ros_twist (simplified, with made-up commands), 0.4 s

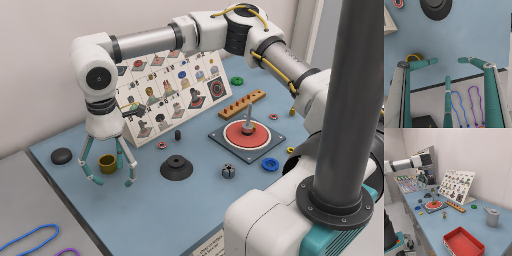R 483 68 80, 0 0 -100, -70 71 0, 59, tips 0 -36 200, 31 18 200, -31 18 200. Base. Camera -101 317 705, 60 -51 -62, -65 -76 -1

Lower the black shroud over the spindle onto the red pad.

twist: {linear: {x: 0.000, y: -0.005, z: 0.000}, angular: {x: 0.01, y: 0.00, z: 0.00}}
gripper: {position: 0.060}
thumb: {thumb_x: 0.000, thumb_y: 0.000, thumb_z: 0.000}
index: {index_x: 0.000, index_y: 0.000, index_z: 0.000}
middle: {middle_x: 0.000, middle_y: 0.000, middle_z: 0.000}
cmd_vel: {linear: {x: -0.017, y: -0.271}, angular: {z: -0.004}}
